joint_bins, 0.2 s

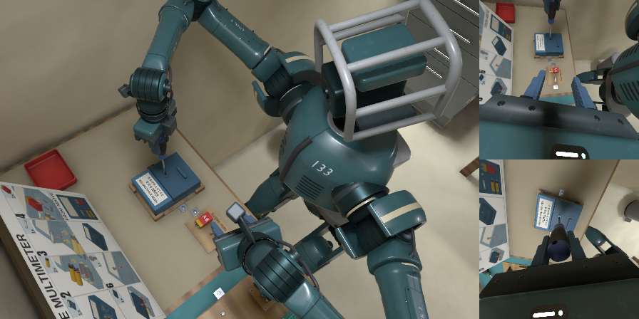R joints 129 45 -112 108 -62 89 104, 408 -191 220, -1 1 -100, -72 -69 0, 33. L joints 116 60 -87 120 -45 65 -28, 347 91 297, 1 -71 -71, -100 0 -1, 52. Torso joints 357. Base. Camera 496 311 970, -29 -44 -85, -91 41 10

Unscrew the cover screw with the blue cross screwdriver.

133 127 120 129 131 122 189 1 128 128 128 128 128 128 128 120 128 128 128 128
